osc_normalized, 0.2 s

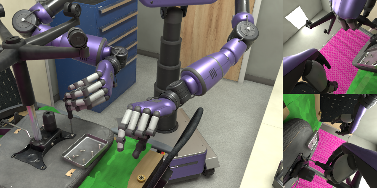R 538 -650 909, 20 -96 -21, 98 19 6, 26, tips 26 55 217, 36 107 219, 7 108 218, -21 102 213, -48 106 191. L 811 -475 846, 55 -51 -66, -27 64 -72, 45, tips 27 -33 218, 27 -132 220, 11 -76 130, -17 -70 116, -37 -68 104. Camera 1647 -705 1605, -81 26 -52, 29 96 2

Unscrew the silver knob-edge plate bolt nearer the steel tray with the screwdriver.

[-0.001, -0.003, -0.005, -0.003, -0.004, 0.041, 0.87, 0.000, 0.000, 0.000, 0.000, 0.000, 0.000, 0.000, 0.000, 0.000, 0.000, 0.000, 0.000, 0.000, 0.000, 0.000, 0.000, 0.000, 0.000, 0.000, 0.000, 0.000, 0.47, 0.000, 0.000, 0.000, 0.000, 0.000, 0.000, 0.000, 0.000, 0.000, 0.000, 0.000, 0.000, 0.000, 0.000, 0.000]
